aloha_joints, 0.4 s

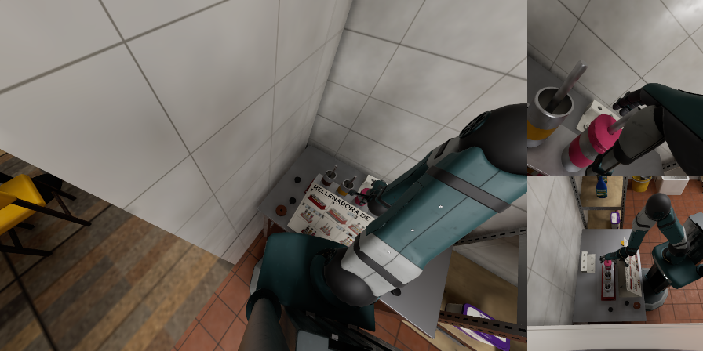R joints 29 30 146 -44 1, 432 -186 218, 17 -8 -98, 85 -48 19, 91, tips 15 -6 125, 24 100 125, 6 100 125. Torso joints 755. Base. Camera 6 189 931, 49 12 -86, 24 -97 0
[0.503, 0.532, 2.546, -0.774, 0.015, 0.95, 0.015, -0.006, 0.125, 0.024, 0.100, 0.125, 0.006, 0.100, 0.125, 0.755, 0.000, 0.000, 0.000]

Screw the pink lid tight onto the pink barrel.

[0.489, 0.432, 2.343, -0.128, -0.095, 0.95, 0.015, -0.007, 0.124, 0.024, 0.099, 0.125, 0.006, 0.101, 0.125, 0.755, 0.000, 0.000, 0.000]
